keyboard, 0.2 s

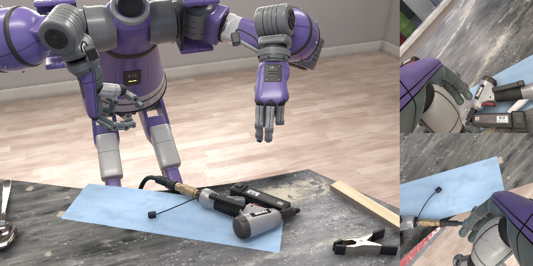R -145 419 832, 77 52 37, -49 85 -19, 26, tips 16 27 124, 24 68 125, 6 69 124, -10 40 65. L 127 453 821, 2 100 4, 12 -4 99, 43, tips 15 -19 124, 24 -76 125, 6 -77 125, -10 -40 65. Camera 633, -1 49 87, 100 2 0

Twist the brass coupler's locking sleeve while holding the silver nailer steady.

R> d9 f16 s3 i12 e14 j1 z9 index 0 1 0 middle 0 2 0 ring 0 0 1 L> a8 f10 s9 e4 l1 z5
